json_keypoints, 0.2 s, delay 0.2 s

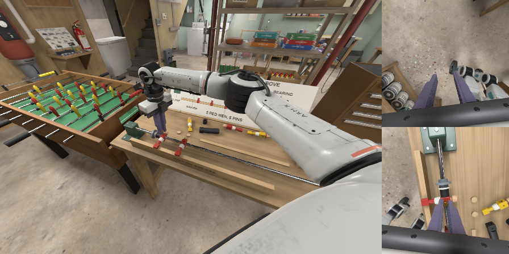R 595 -95 945, 0 1 -100, 47 -88 -1, 12. L 238 418 965, -12 -5 -99, 47 -88 -1, 42. Base. Head -25 42. Camera 145 -35 1353, 68 -31 -67, -42 -91 0
{"right": {"points": [595.0, -96.0, 1065.4, 587.3, -81.4, 945.5, 602.2, -109.3, 945.3]}, "left": {"points": [252.7, 424.7, 1084.3, 252.8, 390.8, 965.1, 223.9, 445.6, 965.6]}, "base": [0.0, 0.0, 0.000], "head": [-0.435, 0.731]}

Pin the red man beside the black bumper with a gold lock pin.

{"right": {"points": [596.5, -95.6, 1061.7, 590.3, -86.5, 941.8, 599.8, -104.1, 941.6]}, "left": {"points": [253.5, 424.6, 1084.1, 253.5, 390.7, 964.8, 224.7, 445.5, 965.4]}}
